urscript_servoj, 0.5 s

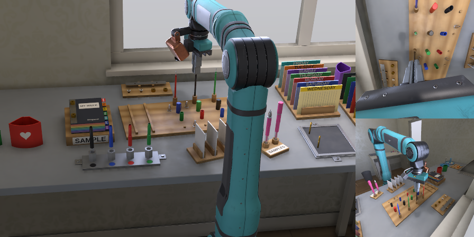R joints -20 -2 104 0 78 -107, 594 198 143, -1 0 -100, -79 -61 0, 2. Camera -1189 -23 1047, 84 13 -52, 17 -98 3
servoj([-0.3542, -0.0410, 1.8168, 0.0026, 1.3680, -1.8728])
rq_move(249)

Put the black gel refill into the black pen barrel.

servoj([-0.4568, -0.1139, 1.7483, 0.0022, 1.5084, -1.7612])
rq_move(255)
